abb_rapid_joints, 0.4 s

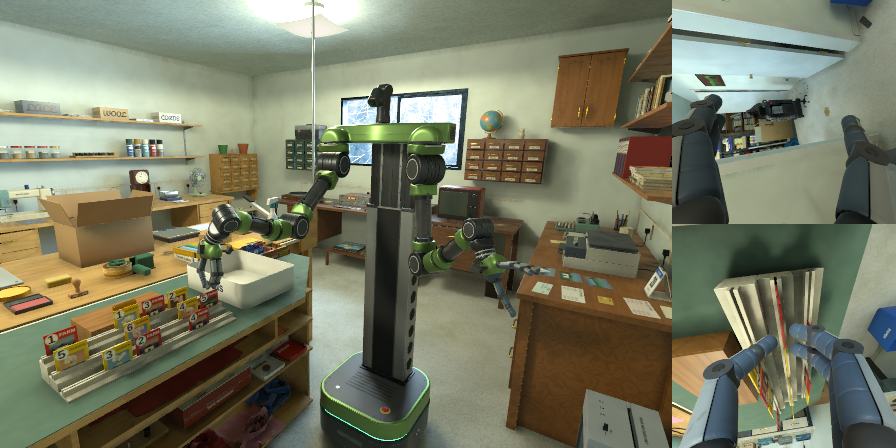R joints -2 45 66 -35 -97 -93, 759 -250 128, 22 9 -97, -3 100 9, 13, tips 0 -16 145, 12 14 146, -12 14 146. L joints 56 0 133 1 -101 -1, 369 637 196, 55 78 -31, -18 -25 -95, 126, tips 0 75 145, 12 -74 147, -12 -74 147. Torso joints 612. Base. Camera 1413 747 587, -79 -57 -22, -58 81 1
T_ROB_R: MoveAbsJ [-1.8,45.0,65.9,-35.3,-97.2,-93.4], vmax, fine, tool0;
T_ROB_R: g_MoveTo 13.2;
T_ROB_R: Set_thumb [0.0,-15.9,145.2];
T_ROB_R: Set_index [11.5,14.4,146.4];
T_ROB_R: Set_middle [-11.5,14.4,146.1];
T_ROB_L: MoveAbsJ [55.8,-0.1,132.8,0.5,-100.7,-0.5], vmax, fine, tool0;
T_ROB_L: g_MoveTo 126.1;
T_ROB_L: Set_thumb [0.0,75.2,145.4];
T_ROB_L: Set_index [11.5,-74.1,146.5];
T_ROB_L: Set_middle [-11.5,-74.1,146.5];
Set_torso [611.6];
Set_base [0.0,0.0,0.0];

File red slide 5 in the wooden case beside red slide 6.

T_ROB_R: MoveAbsJ [-1.8,43.9,63.6,-35.1,-94.3,-91.5], vmax, fine, tool0;
T_ROB_R: g_MoveTo 3.8;
T_ROB_R: Set_thumb [0.0,-10.8,145.2];
T_ROB_R: Set_index [11.5,8.1,146.5];
T_ROB_R: Set_middle [-11.5,9.5,146.2];
